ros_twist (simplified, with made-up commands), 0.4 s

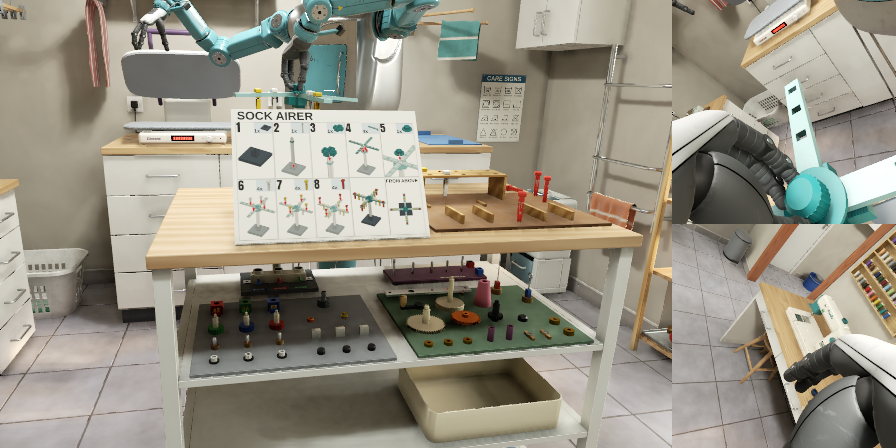R 390 -551 1311, 0 0 -100, 100 0 0, 96, tips 15 -12 123, 21 106 124, 4 106 125. L 436 156 1194, 1 1 -100, 16 99 1, 18, tips 13 -27 124, 23 -65 125, 6 -55 124. Base. Camera 1560 1115 1208, -78 -56 -27, -59 81 2

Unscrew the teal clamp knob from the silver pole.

right_twist: {linear: {x: 0.000, y: 0.000, z: 0.000}, angular: {x: 0.00, y: 0.00, z: 0.00}}
right_gripper: {position: 0.096}
right_thumb: {thumb_x: 0.000, thumb_y: 0.000, thumb_z: 0.000}
right_index: {index_x: 0.000, index_y: 0.000, index_z: 0.000}
right_middle: {middle_x: 0.000, middle_y: 0.000, middle_z: 0.000}
left_twist: {linear: {x: 0.002, y: -0.001, z: 0.000}, angular: {x: -0.01, y: 0.00, z: 1.45}}
left_gripper: {position: 0.000}
left_thumb: {thumb_x: 0.001, thumb_y: -0.007, thumb_z: -0.002}
left_index: {index_x: 0.000, index_y: 0.003, index_z: -0.001}
left_middle: {middle_x: -0.002, middle_y: 0.007, middle_z: 0.000}
cmd_vel: {linear: {x: 0.000, y: 0.000}, angular: {z: 0.000}}
